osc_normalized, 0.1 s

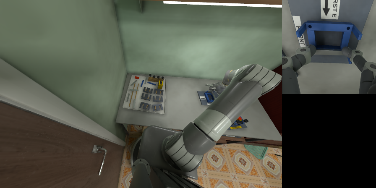R 630 -403 54, 3 -15 -99, 98 20 0, 58, tips 0 -42 176, 30 125 157, 0 40 178, -30 125 157. Base. Camera 7 172 835, 52 13 -85, 24 -97 0

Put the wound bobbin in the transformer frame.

[-0.004, 0.014, 0.084, 0.000, 0.000, -0.007, 0.10, 0.000, 0.000, 0.000, 0.000, 0.000, 0.000, 0.000, 0.000, 0.000, 0.000, 0.000, 0.000, 0.000, 0.000, 0.000]
